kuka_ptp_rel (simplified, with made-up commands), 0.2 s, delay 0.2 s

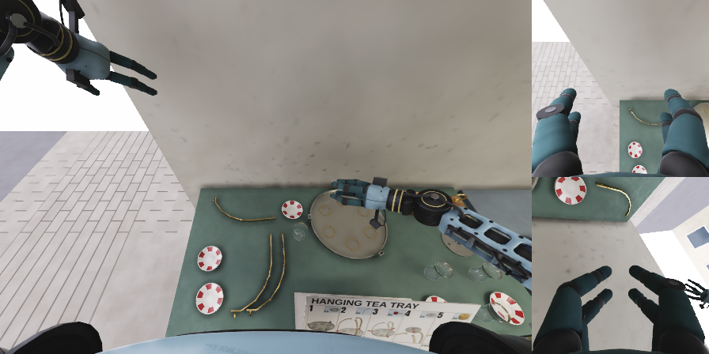R joints -6 71 -21 109 -43 29 36, 469 -222 336, 51 77 -39, -59 64 49, 22, tips 18 -19 131, 19 19 131, -19 19 131, -19 -19 131. L joints 76 62 -45 103 -113 90 -58, 578 329 608, 64 0 -77, 0 -100 0, 112, tips 19 66 131, 19 -66 131, -19 -66 131, -19 66 131. Torso joints 881. Base. Head 0 52. Camera 128 -1 834, 61 0 -79, 0 -100 0

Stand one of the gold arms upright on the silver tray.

R: PTP_REL {A1 15.44, A2 2.75, A3 -21.04, A4 6.34, A5 14.53, A6 -17.06, A7 -9.01}
R: GRIP(21.8)
L: PTP_REL {A1 0.12, A2 -0.13, A3 -0.02, A4 -0.14, A5 -0.03, A6 0.10, A7 -0.04}
